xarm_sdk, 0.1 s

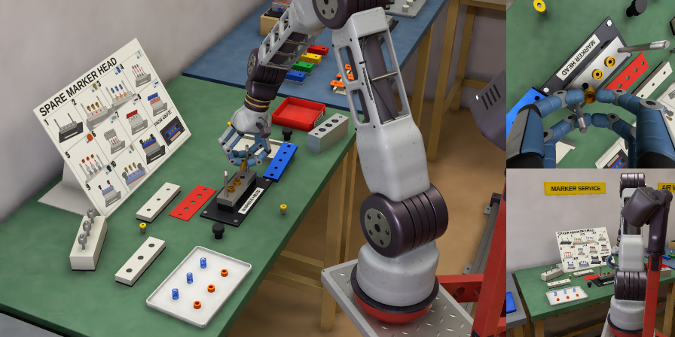R 429 -478 79, 29 1 -96, 96 -2 29, 13, tips 18 -15 131, 18 14 130, -18 8 127, -18 -6 128. Base. Camera 1003 909 1078, -33 -76 -56, -91 41 0
arm.set_servo_cartesian([428.6, -478.0, 79.0, 163.3, -0.8, 89.0])
arm.set_gripper_position(85)
arm.move_thumb(18.4, -14.9, 130.7)
arm.move_index(18.4, 13.8, 130.4)
arm.move_middle(-18.4, 7.7, 127.4)
arm.move_ring(-18.4, -5.9, 127.8)
base.move(0.0, 0.0, 0.0)

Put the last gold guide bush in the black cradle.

arm.set_servo_cartesian([428.9, -477.9, 61.8, 163.4, -0.5, 88.9])
arm.set_gripper_position(0)
arm.move_thumb(18.4, -10.2, 127.9)
arm.move_index(18.4, 5.7, 126.7)
arm.move_middle(-18.4, 6.7, 126.7)
arm.move_ring(-18.4, -4.9, 127.0)
base.move(-0.1, 0.0, 0.0)
